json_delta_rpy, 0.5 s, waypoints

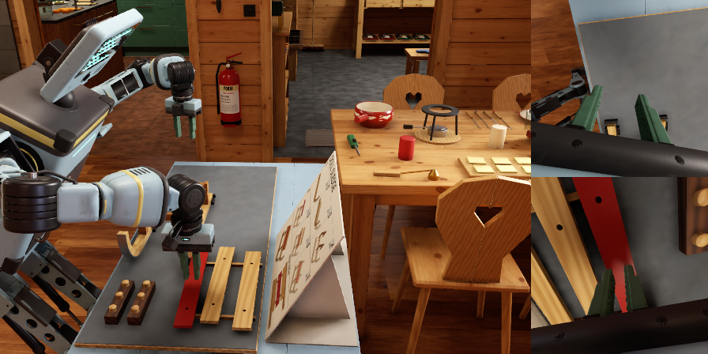R 511 -311 62, 0 1 -100, -100 2 0, 14. L 382 326 168, 0 -1 -100, 94 -34 0, 44. Base. Camera 746 -1314 777, -5 91 -42, 100 5 -1

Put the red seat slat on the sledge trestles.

{"right": {"position": {"x": 0.4, "y": -31.6, "z": -4.8}, "rotation": {"roll": -0.4, "pitch": 0.5, "yaw": 0.5}, "grip": 0.46}, "left": {"position": {"x": -0.1, "y": 0.1, "z": 0.1}}, "base": {"forward": -0.1, "left": -0.1, "turn_left": 0.0}}
